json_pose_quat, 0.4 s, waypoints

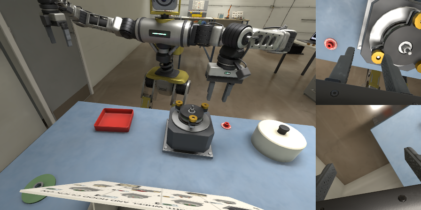R 350 -420 332, 0 0 -100, 7 100 0, 110. L 366 335 219, -2 -2 -100, 27 -96 1, 44. Base. Camera 870 303 498, -76 -30 -57, -38 92 2
{"right": {"position": [0.350, -0.420, 0.332], "rotation": [0.002, 0.036, 0.999, 0.000], "gripper": 0.110}, "left": {"position": [0.366, 0.335, 0.219], "rotation": [0.008, 0.991, 0.135, -0.010], "gripper": 0.044}, "base": [0.000, 0.000, 0.000]}

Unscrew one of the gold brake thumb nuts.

{"left": {"position": [0.442, 0.283, 0.209], "rotation": [0.005, 0.995, -0.095, 0.001]}}
